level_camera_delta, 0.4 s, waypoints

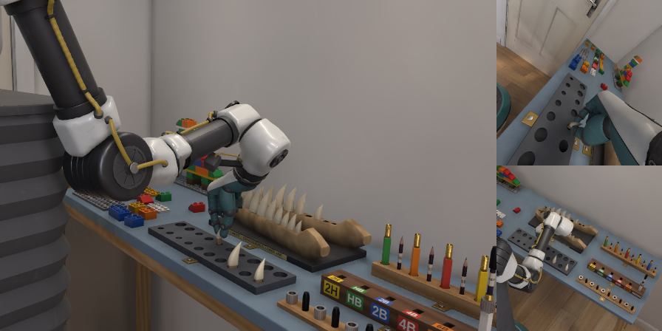R -40 350 1059, -3 100 5, -58 -6 81, 0, tips 15 37 124, 16 56 126, 7 43 71, -10 40 63, -21 39 57. Base. Camera 1195, 1 20 98, 100 -4 0

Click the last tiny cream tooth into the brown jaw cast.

R543437501500528500500t501507498i501494498m500500496r500501497l500501497 B500500500
